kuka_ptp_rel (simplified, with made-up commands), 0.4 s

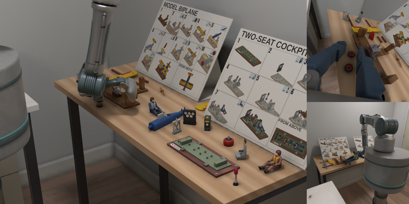R joints 33 74 120 111 67 -21, 493 -43 50, 66 60 -45, 70 -70 10, 32. Torso joints 337. Base. Camera -646 -1339 726, 68 62 -39, 66 -75 -4

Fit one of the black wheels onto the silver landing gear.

PTP_REL {A1 -1.14, A2 1.99, A3 -2.49, A4 0.87, A5 0.05, A6 0.63}
